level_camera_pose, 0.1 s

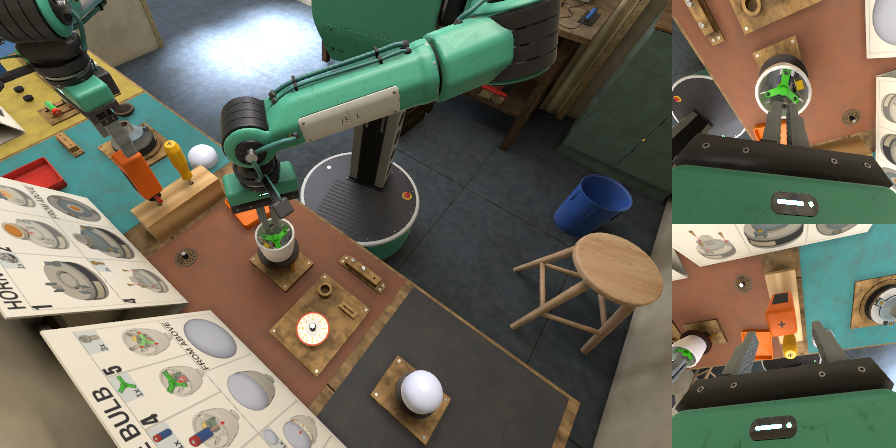R -381 401 446, 1 100 0, -77 1 64, 70. L -108 498 342, 0 100 0, -94 0 -34, 8. Base. Camera 657, 3 83 56, 100 -3 0
R405600361501600500423501564070 L473625335500600500406500466008 B500500500

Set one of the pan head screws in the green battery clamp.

L475626332500600500406500466000
